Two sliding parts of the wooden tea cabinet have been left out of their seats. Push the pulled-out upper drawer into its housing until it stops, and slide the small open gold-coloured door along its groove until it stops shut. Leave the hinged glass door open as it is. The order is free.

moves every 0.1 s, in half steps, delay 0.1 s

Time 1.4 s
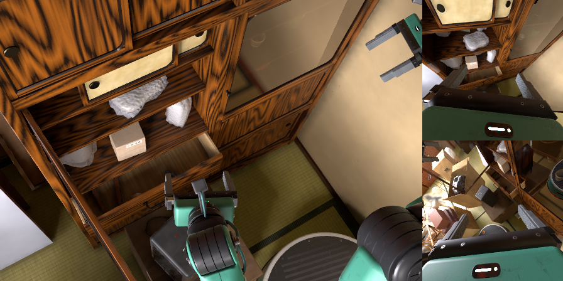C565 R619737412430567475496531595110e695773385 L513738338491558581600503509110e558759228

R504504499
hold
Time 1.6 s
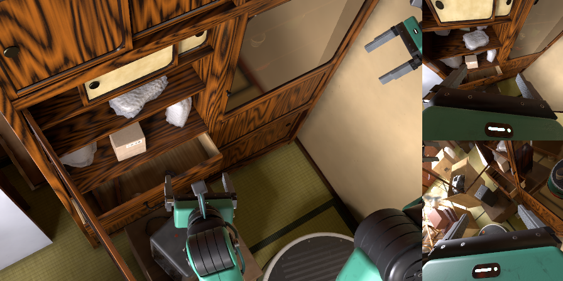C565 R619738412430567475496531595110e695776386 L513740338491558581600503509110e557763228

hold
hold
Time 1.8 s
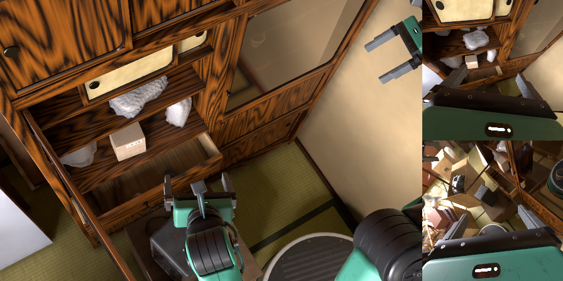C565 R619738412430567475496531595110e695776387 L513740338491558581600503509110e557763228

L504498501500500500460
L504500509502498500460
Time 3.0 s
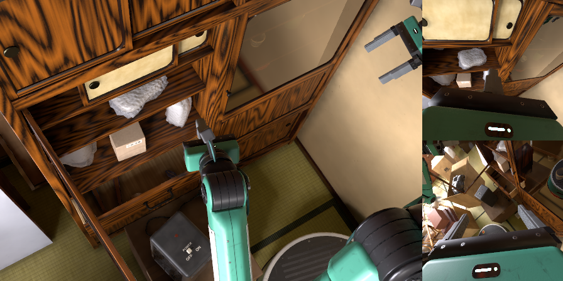C565 R619738412430567475496531595110e695776387 L515743375480543588597499523000e545771250

L504512598516490498500
L500514599514490499500
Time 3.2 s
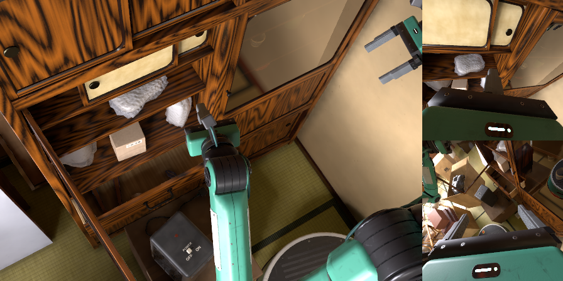C565 R619738412430567475496531595110e695776387 L515744385477539589596497526000e544775259

L494514602512490499500
L486518602508492500500
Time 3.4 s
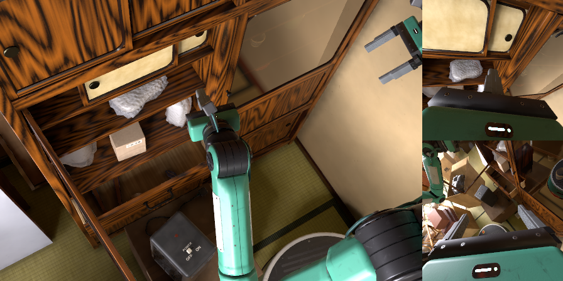C565 R619738412430567475496531595110e695776387 L515746396474534590595495530000e545780269

L481520599506494499500
L478520588504498499500
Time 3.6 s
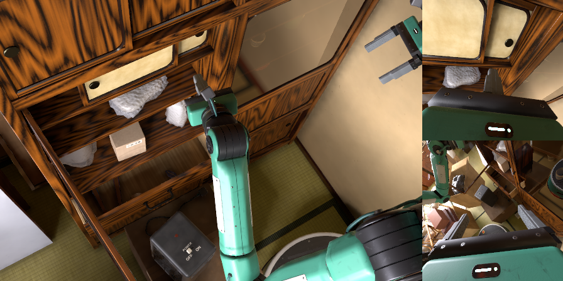C565 R619738412430567475496531595110e695776387 L513748407471532590595494532000e547783280

L481516573
L485512549
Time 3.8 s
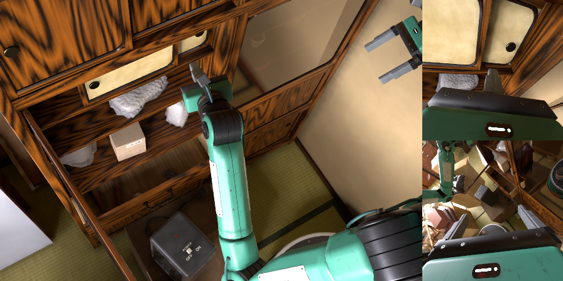C565 R619738412430567475496531595110e695776387 L510750416471531591594494532000e547784289

L491506529
R503498497 L497502513
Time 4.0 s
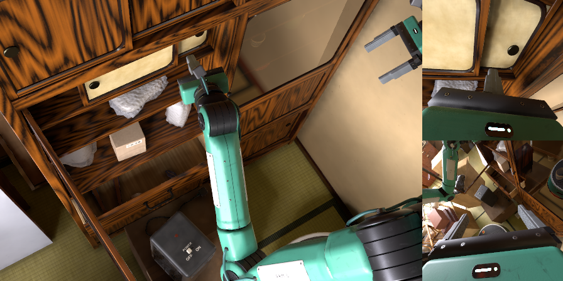C565 R619738412430567475496531595110e695776386 L509751421471531591594494532000e546783294

hold
hold
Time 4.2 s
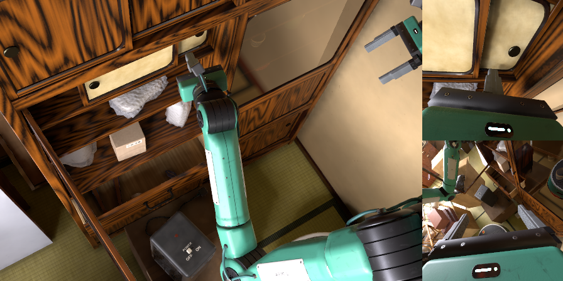C565 R619738412430567475496531595110e695776386 L508751422471531591594494532000e546783296

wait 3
L503496497
hold
L503496497
hold
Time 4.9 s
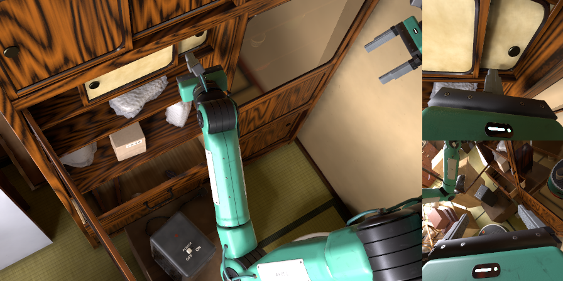C565 R619738412430567475496531595110e695776386 L508751422471531591594494532000e546783296

hold
L502498500
L499498502
L495498505
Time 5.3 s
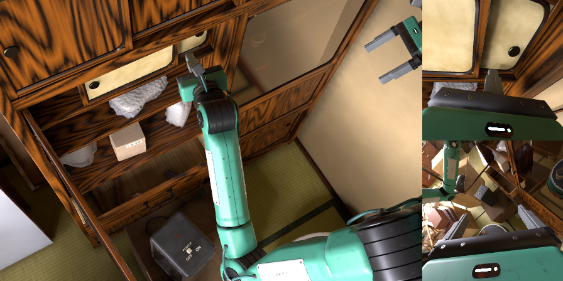C565 R619738412430567475496531595110e695776386 L508751422471531591594494532000e546783296

L495498505
L495498505
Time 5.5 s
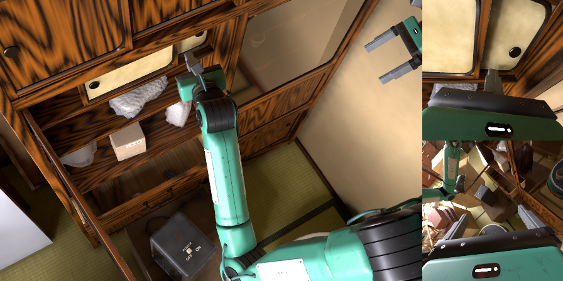C565 R619738412430567475496531595110e695776386 L507751423471531591594494532000e546783296

L496498507
L496498507
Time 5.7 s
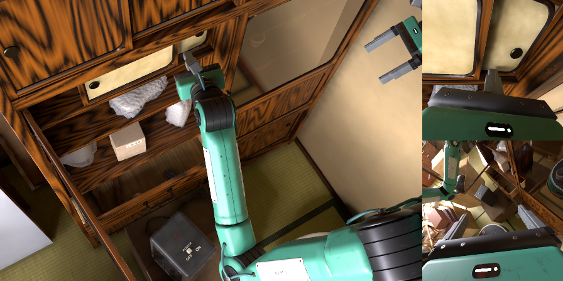C565 R619738412430567475496531595110e695776386 L507751423471531591594494532000e545783297

L498496507
L498496507
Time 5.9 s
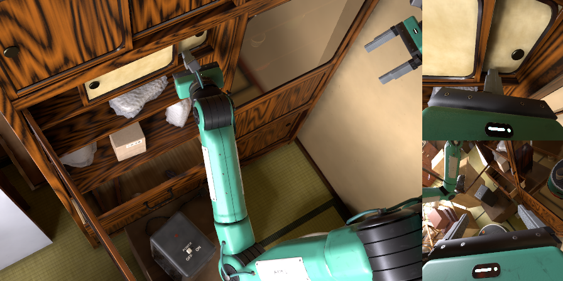C565 R619738412430567475496531595110e695776386 L506752424471531591594494532000e545782298

L498498509
L496498509
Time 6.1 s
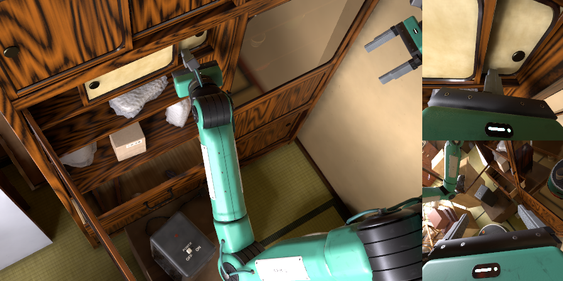C565 R619738412430567475496531595110e695776386 L505751425471531591594494532000e545782299

L503498497
hold
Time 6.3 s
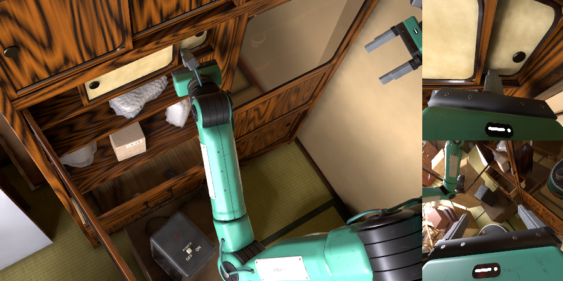C565 R619738412430567475496531595110e695776386 L505751426471531591594494532000e544782299

hold
hold
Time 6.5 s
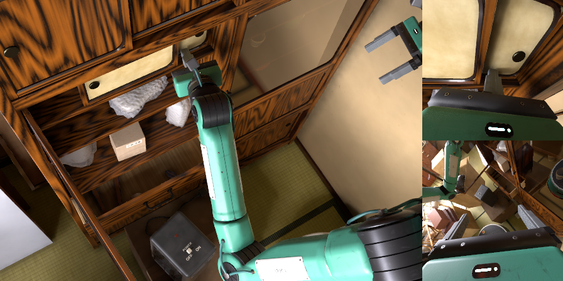C565 R619738412430567475496531595110e695776386 L505752425471531591594494532000e545782299

hold
hold
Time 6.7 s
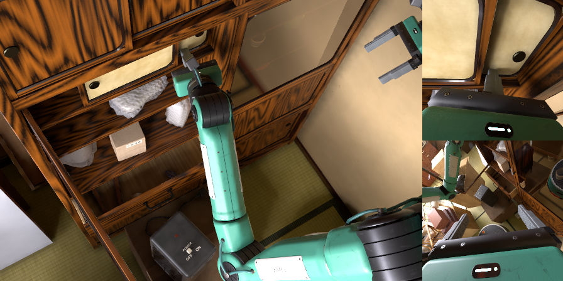C565 R619738412430567475496531595110e695776387 L505752425471531591594494532000e545782299

L504498493
L501498487
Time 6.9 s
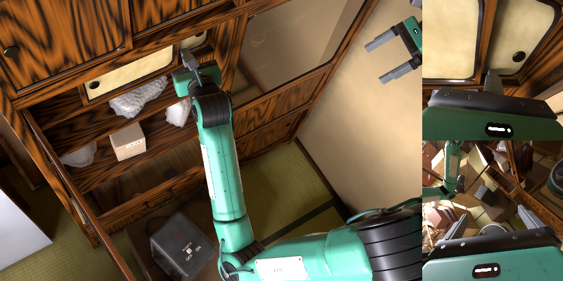C565 R619738412430567475496531595110e695776386 L505752425471531591594494532000e545782299

L487496481500498500500
L471496476500496500500
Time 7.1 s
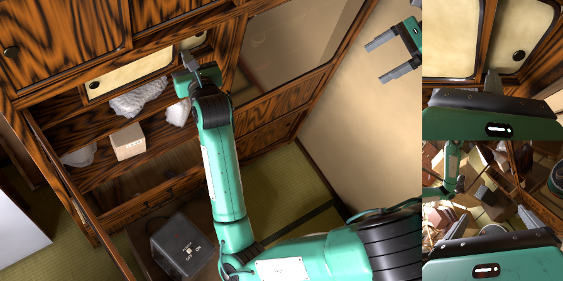C565 R619738412430567475496531595110e695776386 L505752424471531591594494532000e545782298

L455498468500496500500
L445498462500496500500
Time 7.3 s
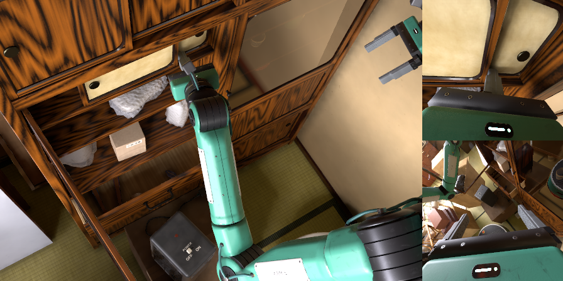C565 R619738412430567475496531595110e695776386 L502751422470531590594494534000e544782296

L439496460500496502500
L441496461500496502500
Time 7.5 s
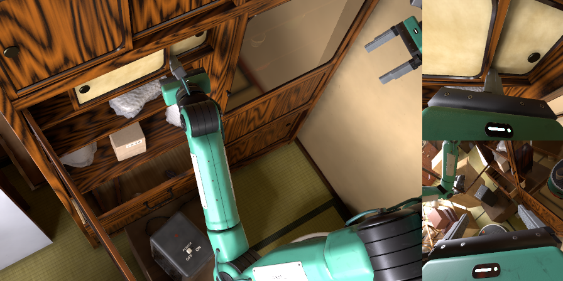C565 R619738412430567475496531595110e695776386 L496752418469531590593493535000e541780292

L443498462500496500500
L448496465500496500500
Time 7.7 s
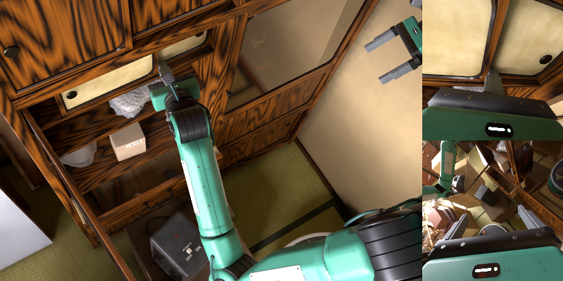C565 R619738412430567475496531595110e695776386 L489751414467531589593494536000e539778289

L453496468500496500500
L463496474500496500500
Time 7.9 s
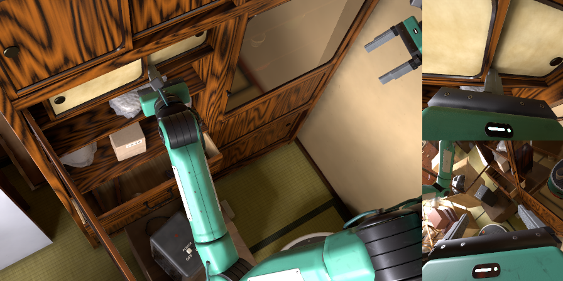C565 R619738412430567475496531595110e695776386 L484751411466531589593494537000e536776286

L475496481
L486498487
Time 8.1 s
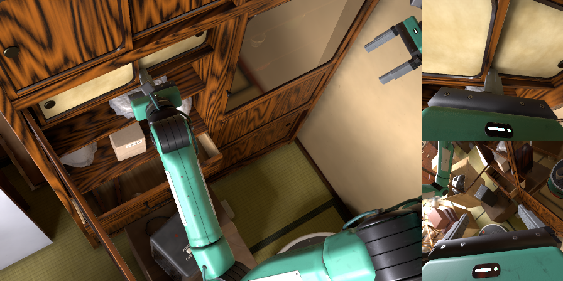C565 R619738412430567475496531595110e695776386 L479751408465531589592493538000e535775284

L494498493
hold
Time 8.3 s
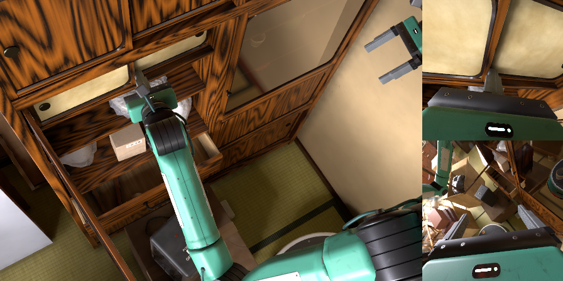C565 R619738412430567475496531595110e695776386 L477751407465531588592493539000e534774283

hold
hold
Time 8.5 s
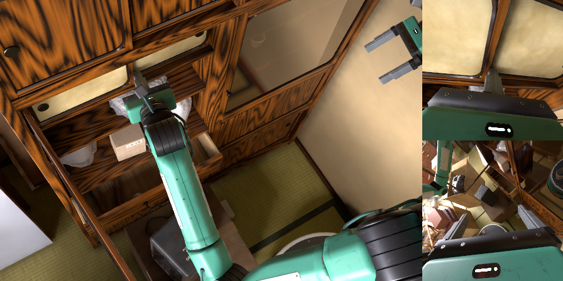C565 R619738412430567475496531595110e695776386 L477751407465531588592494539000e534774283

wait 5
L499496496
L496496493
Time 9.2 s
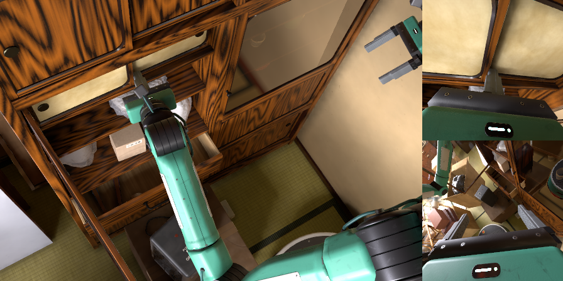C565 R619738412430567475496531595110e695776386 L477751407465531588592493539000e534774283

L494496491
L494498491
